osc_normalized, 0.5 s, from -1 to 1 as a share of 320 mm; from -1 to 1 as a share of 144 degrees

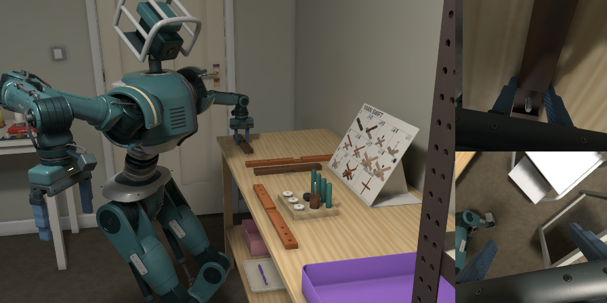R 196 -670 275, 0 0 -100, 0 -100 0, 110. L 60 727 17, 0 0 -100, 85 53 0, 40. Base. Camera 781 -1296 659, -35 89 -31, 93 36 -3

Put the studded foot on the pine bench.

[0.000, 0.000, 0.000, 0.000, 0.000, 0.000, -1.00, 0.153, -0.024, 0.113, 0.000, -0.001, 0.073, 0.46, 0.000, 0.000, 0.000]
